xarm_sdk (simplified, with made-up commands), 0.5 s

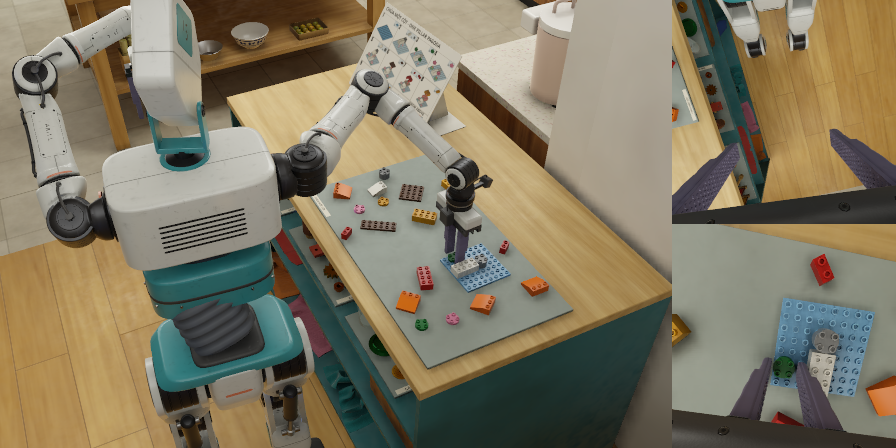R 35 -612 834, 0 0 -100, -99 -15 0, 35. L 440 -6 1171, 0 0 -100, 0 100 0, 128. Base. Camera -1179 69 2165, 71 -22 -67, -32 -95 -3
right.set_servo_cartesian([35.5, -612.3, 833.5, 179.9, -0.3, -81.5])
right.set_gripper_position(236)
left.set_servo_cartesian([440.0, -6.2, 1171.5, -180.0, 0.0, 180.0])
left.set_gripper_position(850)
base.move(0.0, 0.0, 0.0)

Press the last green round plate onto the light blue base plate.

right.set_servo_cartesian([29.5, -606.8, 858.5, 180.2, 0.1, -82.3])
right.set_gripper_position(262)
left.set_servo_cartesian([440.0, -6.3, 1171.3, -180.0, 0.0, 180.0])
base.move(0.2, 0.0, 0.0)
